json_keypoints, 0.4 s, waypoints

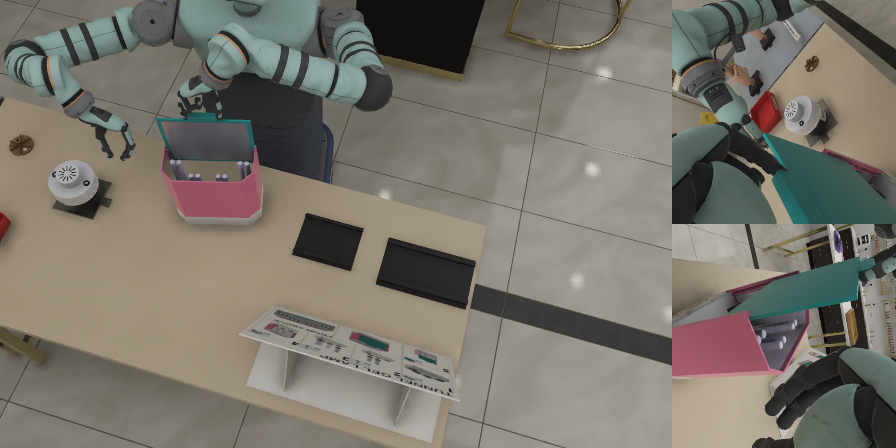R 502 -229 258, 46 2 -89, -2 100 1, 17, tips 12 25 104, 20 54 105, 5 54 105. L 436 -46 331, 18 7 -98, -5 100 6, 38, tips 13 -5 105, 12 -73 106, 5 -38 52. Base. Camera 1195 270 1406, -44 -1 -90, -8 100 2
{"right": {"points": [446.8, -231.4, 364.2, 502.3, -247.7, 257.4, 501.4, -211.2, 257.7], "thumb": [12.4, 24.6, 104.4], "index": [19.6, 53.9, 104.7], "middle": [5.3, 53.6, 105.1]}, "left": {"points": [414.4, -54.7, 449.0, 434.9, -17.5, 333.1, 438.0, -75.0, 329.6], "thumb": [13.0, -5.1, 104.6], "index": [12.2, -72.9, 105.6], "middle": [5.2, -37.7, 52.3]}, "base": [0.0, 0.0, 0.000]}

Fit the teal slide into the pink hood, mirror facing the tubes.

{"right": {"points": [446.6, -231.4, 364.2, 502.1, -248.0, 257.5, 501.2, -211.2, 257.7], "thumb": [12.5, 24.3, 104.4], "index": [19.9, 54.2, 104.8], "middle": [4.7, 53.5, 105.1]}, "left": {"points": [414.7, -55.1, 379.6, 435.3, -24.9, 263.3, 437.6, -67.6, 260.5], "thumb": [12.0, -16.1, 103.6], "index": [13.8, -60.8, 105.4], "middle": [5.2, -37.3, 52.7]}}
